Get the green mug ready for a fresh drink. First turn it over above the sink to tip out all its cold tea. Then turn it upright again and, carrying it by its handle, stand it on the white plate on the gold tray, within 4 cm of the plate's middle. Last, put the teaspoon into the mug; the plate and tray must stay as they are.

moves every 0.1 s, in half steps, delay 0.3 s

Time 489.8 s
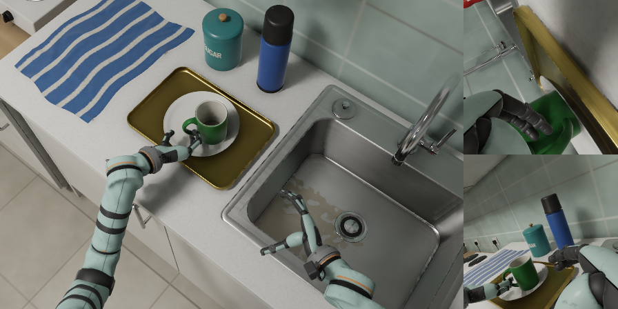C562 R525723330413538532534497594081t513476596i517603596m504603598e589712228 L477756399510535593401496512035t511486603i519442606m502435606e425785315

L507490499520498523500t501498501i499500500m500504500
L506490497521498521500
L504492499520498520500m500501499
L503494506511498511500t501486496i499509497m501505498
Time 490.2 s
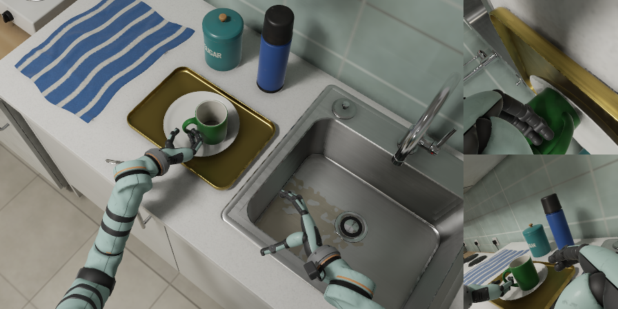C562 R525723330413538532534497594081t513476596i517603596m504603598e589712228 L478754399504524597403479510023t512479603i518447605m503440605e426785315

L498496510t500498500i500499500m501500500
L499496507i500498500
L499496501500500500500t500505502m500498501
hold
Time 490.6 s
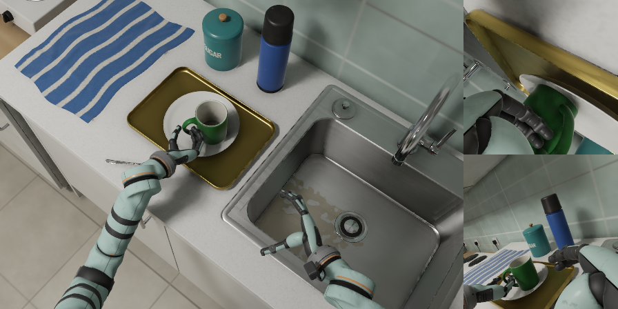C562 R525723330413538532534497594081t513476596i517603596m504603598e589712228 L479753400500512599407465504018t513476604i518446605m503444605e425785316

Lt500501500
hold
L499496499
L497496503t500496500i500503500m500503500
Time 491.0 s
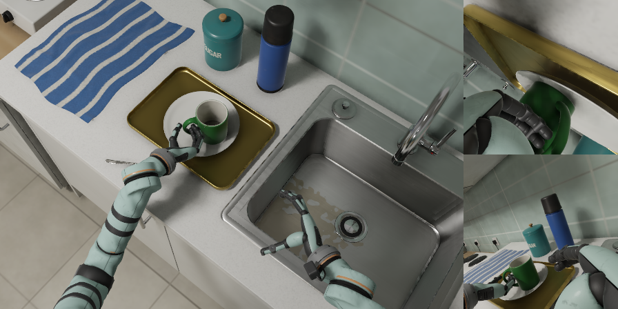C562 R525723330413538532534497594081t513476596i517603596m504603598e589712228 L479753401500511599407465504020t513477605i518445605m504445605e425784316

Lt500495500i500505500m500505500
Lt500495500
Lt500495500i500505500m500505500
Lt500495500i500505500m500505500
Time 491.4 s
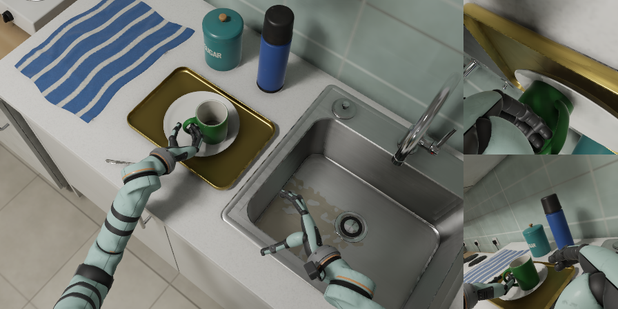C562 R525723330413538532534497594081t513476596i517603596m504603598e589712228 L479753402500512599407465504015t513474605i518447605m504447605e425784317

L500496497t500501500i500505500m500505500
Lt500494498i500504499m500502499
Lt502481493i499510496m500505497
Lt503470486i499516492m500508495
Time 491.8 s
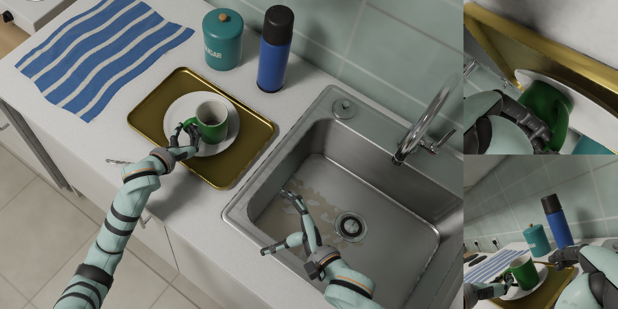C562 R525723330413538532534497594081t513476596i517603596m504603598e589712228 L479753402500512599407465504008t513472605i518451606m504451606e425784317

Lt504468483i499518490m500509495
Lt504469484i499519491m500511495
Li499519490
hold
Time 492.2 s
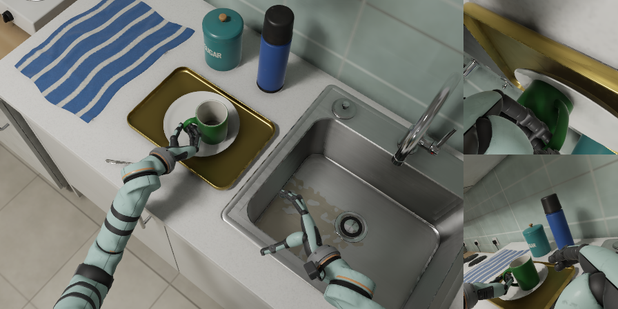C562 R525723330413538532534497594081t513476596i517603596m504603598e589712228 L479753402500512599407465504005t513470604i518453605m504452605e425784317

Lm501511494
hold
L500492497501500499500
L500488497501500496500
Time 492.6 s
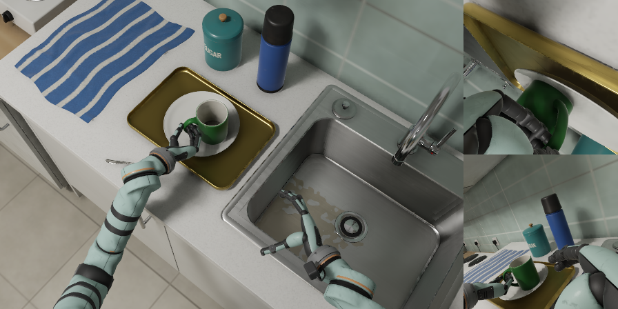C562 R525723330413538532534497594081t513476596i517603596m504603598e589712228 L479753402500512599407465504004t513469604i516453605m503452605e425784317

L499482499501500493500
L496480499503500492500
L493480501503500489500
L490480504504500487500
